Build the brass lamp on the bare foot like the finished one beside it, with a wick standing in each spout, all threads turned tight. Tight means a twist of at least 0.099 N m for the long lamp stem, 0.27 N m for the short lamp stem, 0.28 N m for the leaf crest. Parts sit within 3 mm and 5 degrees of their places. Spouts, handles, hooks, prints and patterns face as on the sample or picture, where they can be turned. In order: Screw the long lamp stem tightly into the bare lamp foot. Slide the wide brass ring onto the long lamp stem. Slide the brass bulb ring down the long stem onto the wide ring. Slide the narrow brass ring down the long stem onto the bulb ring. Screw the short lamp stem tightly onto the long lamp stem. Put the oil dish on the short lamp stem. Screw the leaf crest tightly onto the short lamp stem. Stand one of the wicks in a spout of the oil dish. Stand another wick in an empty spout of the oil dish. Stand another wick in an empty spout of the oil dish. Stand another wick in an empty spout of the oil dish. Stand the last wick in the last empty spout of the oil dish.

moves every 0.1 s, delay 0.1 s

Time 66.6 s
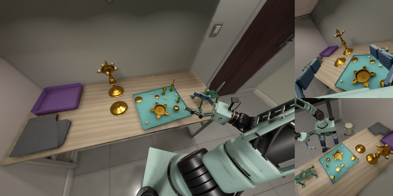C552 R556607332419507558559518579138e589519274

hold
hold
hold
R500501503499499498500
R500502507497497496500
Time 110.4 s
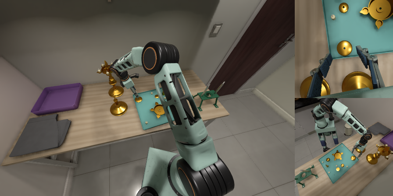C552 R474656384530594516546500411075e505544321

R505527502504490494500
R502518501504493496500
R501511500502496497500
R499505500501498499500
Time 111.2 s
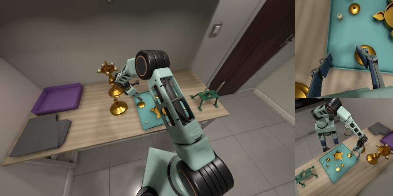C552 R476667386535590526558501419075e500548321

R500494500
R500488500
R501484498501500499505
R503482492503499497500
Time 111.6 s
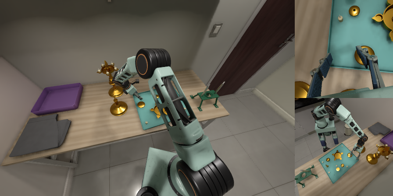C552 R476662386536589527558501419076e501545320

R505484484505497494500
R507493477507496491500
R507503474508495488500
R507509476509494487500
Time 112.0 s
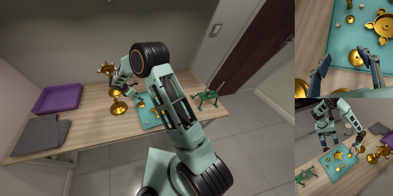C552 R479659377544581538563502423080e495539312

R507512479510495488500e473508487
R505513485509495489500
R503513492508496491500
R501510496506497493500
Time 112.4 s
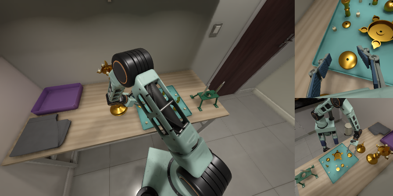C552 R481664370553567552569502428080e484543307

R500506499504498496500
hold
hold
hold
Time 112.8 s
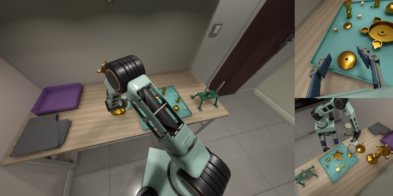C552 R481666370554563556571502429080e481546307

R501505500499500500500
R501510500
R501515500499500499500
R500516499
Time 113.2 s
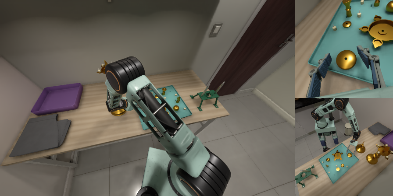C552 R481669370555564555571500429080e480549308

R500513500
R500508500
hold
R499501500
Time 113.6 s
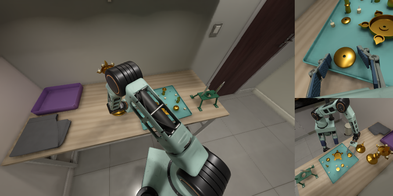C552 R482674370555563555571500429080e479552308

hold
R500500500500500500460
R500500500500500500460
R500500500500500500460
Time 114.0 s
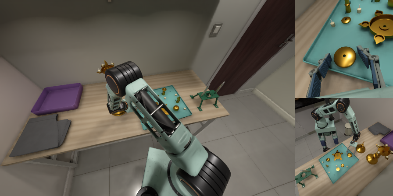C552 R481674370555563555571500429071e479552308

R500500500500500500460
R500500500500500500490
R500500500500500500490
R500500500500500500490
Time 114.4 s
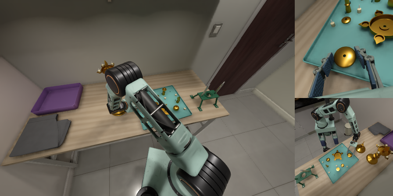C552 R481673370555563555571500429065e479552308

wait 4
R500496500
R500490500
R500480500
R499471499500499500500
R495461499500497500500
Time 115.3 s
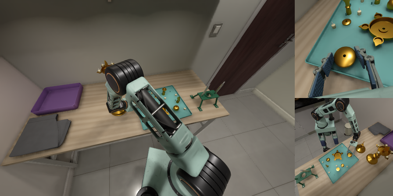C552 R481668370554564555571500430065e481546306

R491455498500493500500
R484453497500489500500
R478455496500486500500
R473457495500485499500
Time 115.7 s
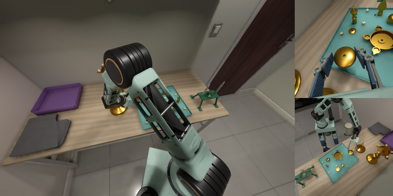C552 R476649369546564561580501440065e488530298

R470459495500484499500
R466462494501484500500
R464465493501484500500
R460470492500484500500
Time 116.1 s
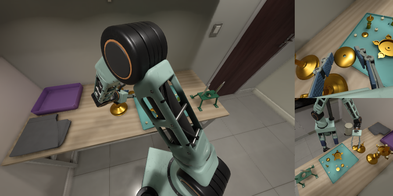C552 R462631366530564571592501460065e493520289

R457476491500484500500
R455483491500483500500
R458491491500483500500
R466499493500485501500
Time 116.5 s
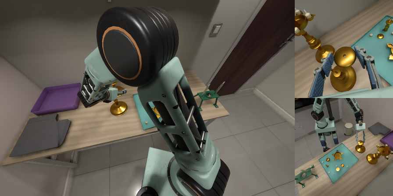C552 R444622362512564576599500484065e495517285

R475505495500488501500
R486508497500491500500
R495508498500494500500
R500505499
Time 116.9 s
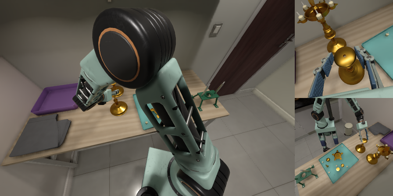C552 R435625360499564577600500501065e494518285

hold
R500499500500500500500
R500499500
hold
R501501500501500500500
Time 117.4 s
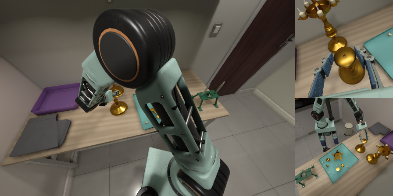C552 R435626360498564577600501502065e494518285

R500503501
R500505501501500500500
R500505501
R501505500
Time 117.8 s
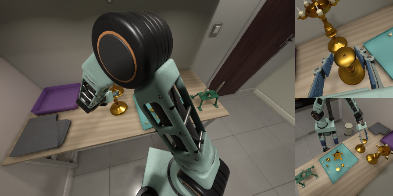C552 R435627361498563577600500502065e492519286

R500504499
R500503499
hold
hold
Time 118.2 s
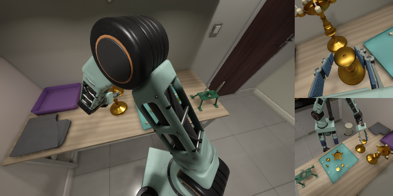C552 R435629361498563577600500502065e491520286

hold
R500502500
R500507500
R500514500
R500519500
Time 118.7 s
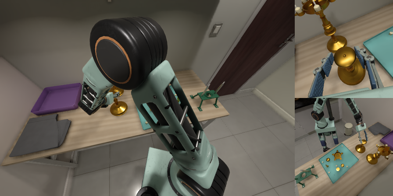C552 R435631361498563577600500502065e490521287

R500521500
R500521499
R500517499
R500513499
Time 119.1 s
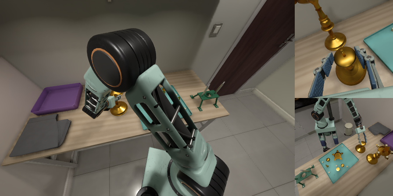C552 R435641361498563578600500502065e485526290

R501509499
R500505500
R500502500
hold
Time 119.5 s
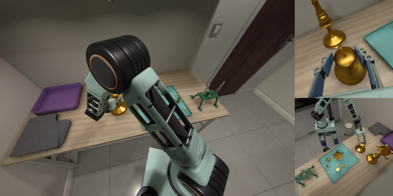C552 R435644361498563578600500502065e484528291

hold
R501500500500500500516
hold
hold
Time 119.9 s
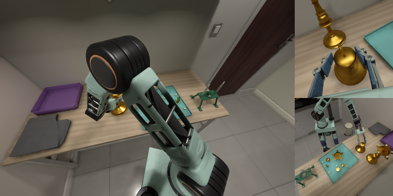C552 R435644361498563578600500502077e484528291

hold
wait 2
R500497496
R500493491
R501487484
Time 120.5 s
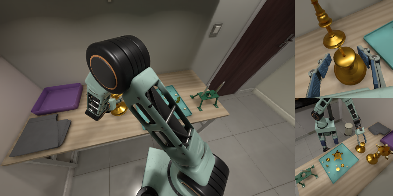C552 R435644360498563578600500502081e485527290

R505482478
R520483477500502499500
R537487480500505499500
R549495487500508500500
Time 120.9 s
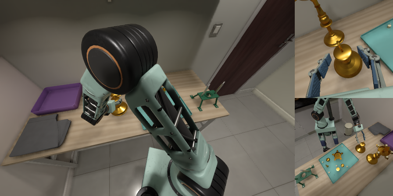C552 R441637351500563578600500500081e490519284

R553502495500510500500
R555507501499511499500
R557510504499511499481
R557511505500511500500
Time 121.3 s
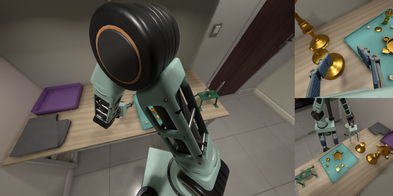C552 R464638349511563577599500486081e496515283

R554511505500510500500
R554511506500510499500
R555512506499511499500
R555512506499511500500
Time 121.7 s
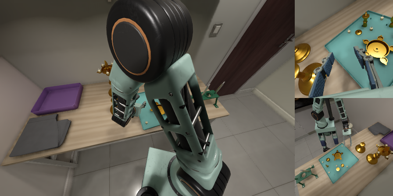C552 R488642352522563574596500472062e500516288

R556512505500511500500
R554511505500510500500
R554511506500510500500
R554511506500510500500
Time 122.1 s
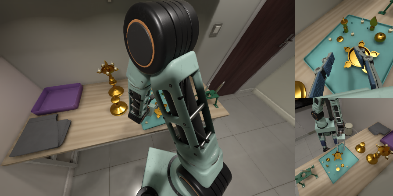C552 R512648355533564570590500457062e504518295

R554511505500511500500
R554511505499511500500
R555512506499510500500
R550512505500510500500
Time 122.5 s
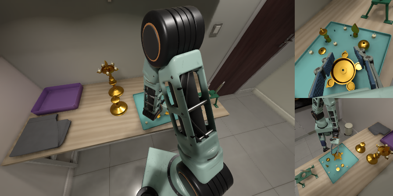C552 R536652357543564564583500444062e511521303

R545512504500510499500
R535513503500509499500
R525514503500508500500
R514513501500506500500
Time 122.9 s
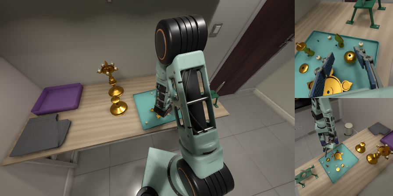C552 R553658359552564557574500433062e515527312

R505510500500504500500
R500505500
hold
hold
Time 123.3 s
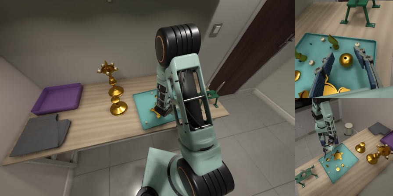C552 R556662360554564554571500429062e515530314

hold
R499506500
R499512500500500501500e495511508
R499517500
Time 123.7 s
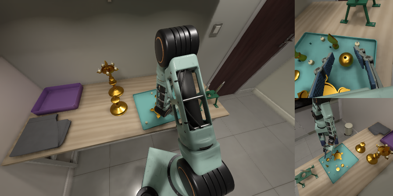C552 R556664360554564554571500429062e514532316

R499519500
R500516500
R500511500
hold
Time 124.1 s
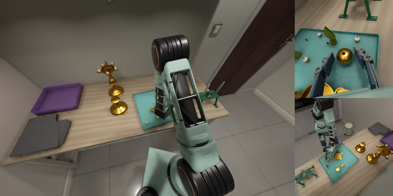C552 R556671360554564554571501429062e513538320

R500501500
hold
R500500500500500500460
R500500500500500500460
R500500500500500500460
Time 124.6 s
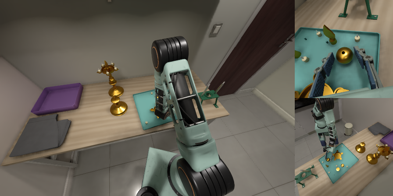C552 R556671360554564555571501429057e513539321

R500500500500500500460
R500500500500500500490
R500500500500500500490
R500500500500500500490
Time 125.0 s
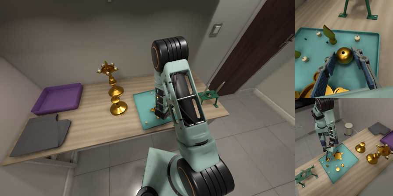C552 R556671360554564555571501429049e513539321

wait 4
R500495500
R499489500
R495480501500499500500
R487473500500498500500
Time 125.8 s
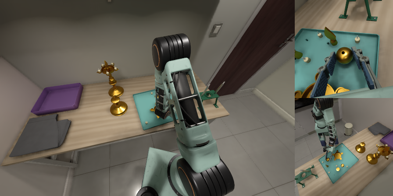C552 R555667360553565555571501430049e513534317

R474470500500495500500
R461471501501492500500
R453474501501490499500
R450478501500488499500
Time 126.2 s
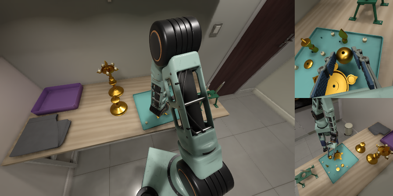C552 R540655360547565560578501438049e510523305

R448479502500488500500
R447480502500488501500
R447481502500488500500
R447481501501488500500
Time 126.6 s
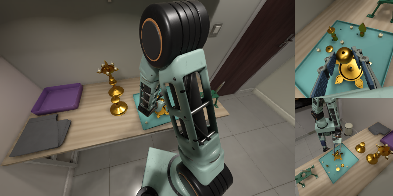C552 R517646360536565567588501453049e507516294

R447481501501488500500
R448481501500488500500
R447481502500488501500
R446481502501488501500
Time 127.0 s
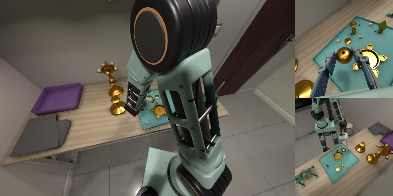C552 R494638360523565572595501469049e505513287

R446481501500488500500
R447481501500487500500
R447481501501487501500
R447481501501488501500
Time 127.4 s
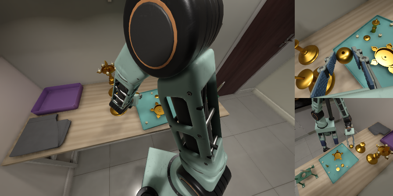C552 R471631360509565575599501487049e504511283

R446480501500488500500
R448481500500488500500
R452483500501488501500
R454486500501488501500
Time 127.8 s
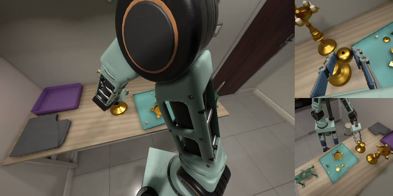C552 R448623360496565576600501504049e503511281

R463493500500489501500
R472499500500490501500
R485504500500493500500
R494506500500496500500
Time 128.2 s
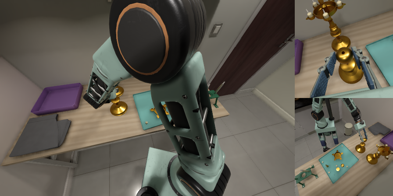C552 R436622360485565574598501518049e501513282

hold
R501502500
hold
hold
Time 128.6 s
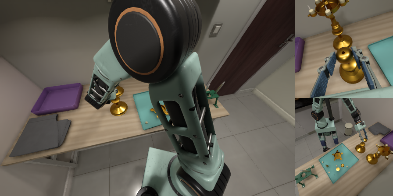C552 R435623361484565574598502519049e500513283

hold
R500501500501500500500
R500503500502500500500
R500505500
R500505500
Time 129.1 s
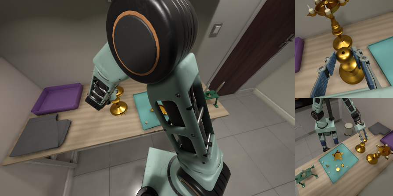C552 R435625361484564575598501519049e499514284

R501505500e495502499
R501505499
hold
R500501500
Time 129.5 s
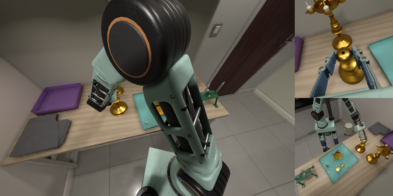C552 R435627361484564575598501519049e498515284

hold
hold
R500501500
R500505500
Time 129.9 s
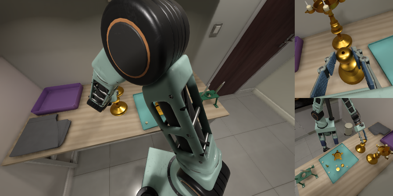C552 R435628361484564575598501519049e497515284

R500511500
R500515499
R500518499
R501517500
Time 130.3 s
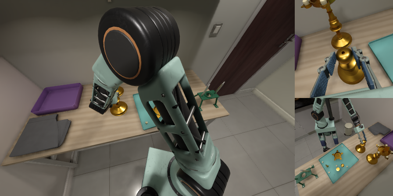C552 R435634361484564575598501519049e494518287

R501514500
R500511500
R500507499
R500504499
